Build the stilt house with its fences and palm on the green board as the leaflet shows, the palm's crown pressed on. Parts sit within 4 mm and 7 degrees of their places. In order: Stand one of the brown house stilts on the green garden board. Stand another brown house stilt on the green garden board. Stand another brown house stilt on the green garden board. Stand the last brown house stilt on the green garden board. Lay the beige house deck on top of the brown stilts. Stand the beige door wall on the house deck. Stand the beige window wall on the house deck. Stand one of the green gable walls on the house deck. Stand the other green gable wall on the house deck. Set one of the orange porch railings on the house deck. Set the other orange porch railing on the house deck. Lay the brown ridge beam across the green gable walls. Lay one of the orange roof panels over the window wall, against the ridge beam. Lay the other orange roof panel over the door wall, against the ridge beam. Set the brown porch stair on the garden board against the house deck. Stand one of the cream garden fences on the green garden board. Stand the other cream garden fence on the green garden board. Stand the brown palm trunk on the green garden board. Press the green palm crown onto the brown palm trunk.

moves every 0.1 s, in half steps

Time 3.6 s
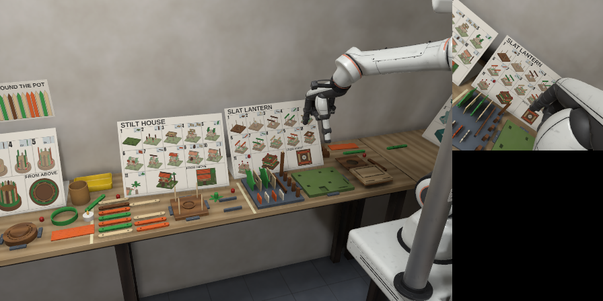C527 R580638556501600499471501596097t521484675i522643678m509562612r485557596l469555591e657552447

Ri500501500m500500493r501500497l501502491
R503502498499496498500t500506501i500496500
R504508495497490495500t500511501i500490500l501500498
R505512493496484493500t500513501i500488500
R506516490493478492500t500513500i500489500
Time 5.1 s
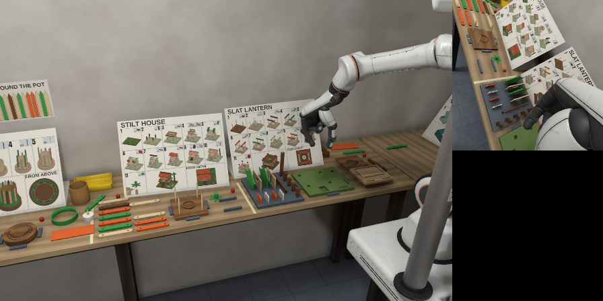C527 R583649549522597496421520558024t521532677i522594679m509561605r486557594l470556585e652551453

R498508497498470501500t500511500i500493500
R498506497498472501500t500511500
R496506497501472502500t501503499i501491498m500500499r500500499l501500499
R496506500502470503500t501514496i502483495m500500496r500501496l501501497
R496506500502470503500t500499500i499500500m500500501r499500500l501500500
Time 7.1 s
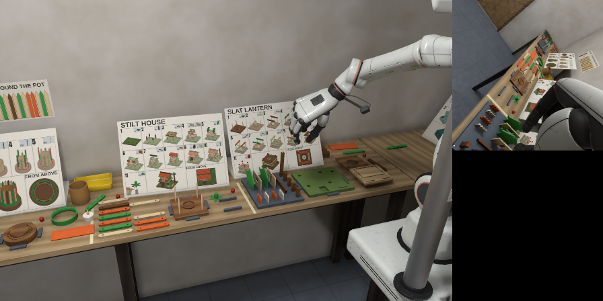C527 R571650558490594533404500471010t521544676i522588678m508562606r486557593l470556585e645550463

hold
R502500499i500501500
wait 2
Ri501501500m499500500
R503500498
hold
R502498499i500501501
Rm499500499
hold
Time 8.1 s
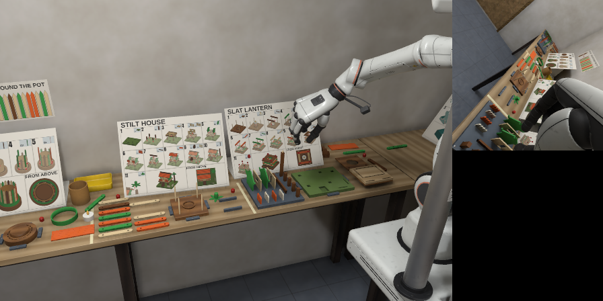C527 R571650558490594532404500471010t521544676i524589678m507562606r486557593l470556585e645550463

R502506499e500506500
R502516499i501500500e500518500
R502528499e500530500
R502538499e500538500
R502548499e499542503
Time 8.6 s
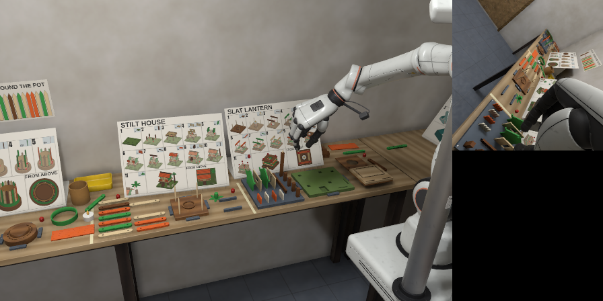C527 R571656558490594532404500471010t521544676i525588678m507562605r486557593l470556585e645556463

R500550500e499542503
R501546502i501501500e499542503
R503540501e500540500
R502538499e501540497
R502540499e501542497
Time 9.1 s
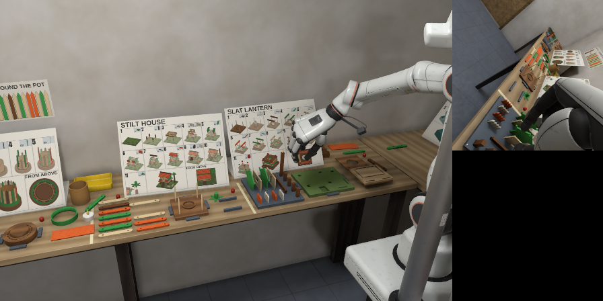C527 R571669558490594532404500471011t521544676i526589678m507562605r486557593l470556585e645567464

R502540499i499500500e501542497
R502538499e501542497
R502540499e500542500
R502542499e500542500
R502540499e500542500
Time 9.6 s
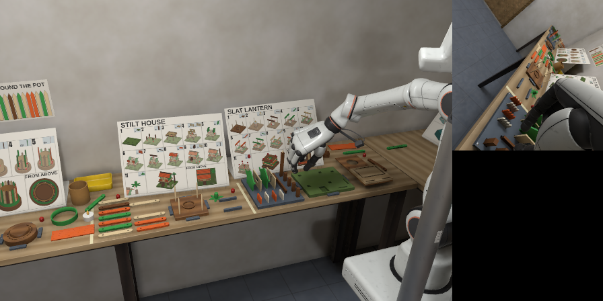C527 R571681558490594532404500471011t521544676i525589678m507562605r486557593l470556585e645579464

R502538499e502542499
R502540499e500542500
R502540499e500540500
R500538500e500540500
R500532500e501540497
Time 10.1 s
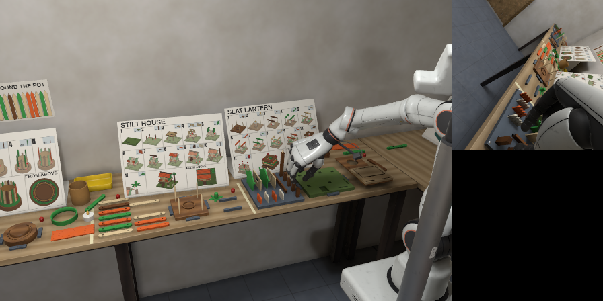C527 R571692558490594532404500471011t521544676i525589678m507562605r486557593l470556585e645591464

R502524499e502538495
R503512501e503524496
Rm499500500
hold
hold
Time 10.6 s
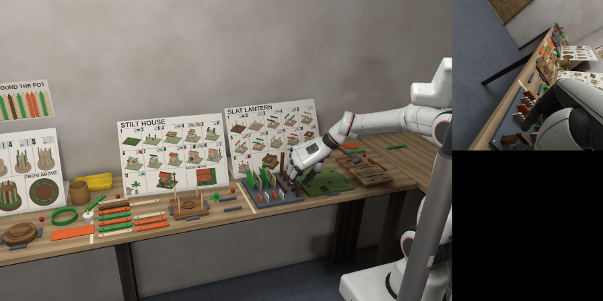C527 R571695558490594532404500471010t521544676i525588678m506562605r486557593l470556585e645596463

Ri501500500
hold
R500506500500502500500t500505500i500496500
R499520503499508503500
R500530504497510504500i500496500
R502532503499508503500t500504500i500495500m499500500
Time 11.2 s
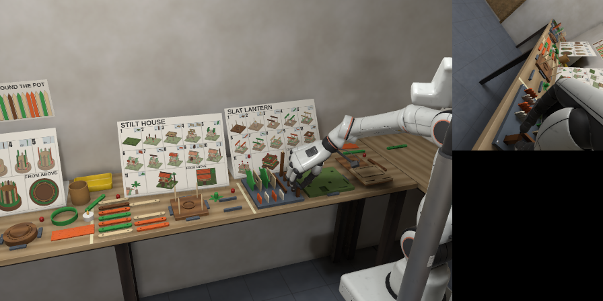C527 R571699559490594532403498476004t522548676i526585678m506562605r486557593l470556585e645596465

R501526502t500504500
Ri500495500
Rt499500500i499499500m501500500
Rt500503499i499496498m502500499r500500499l500500499
R502500499t500505499i499495498m502499495r500500496l501500496
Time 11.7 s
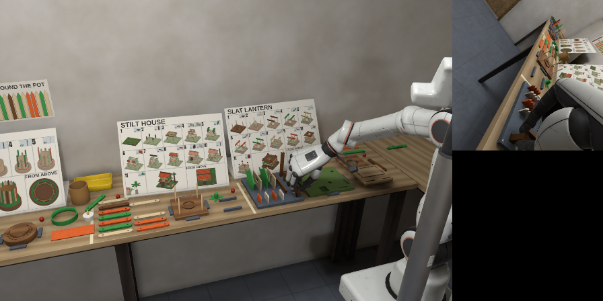C527 R570703559490594532403498477000t521550677i525581679m506562605r486557593l470556584e644596466

Rt501506498
Rm501500495r500500496l501501496
R504488503m501500496r500500496l500501496
R508464509i499495498m501500496r500501496
R520452528m501500496l500501497
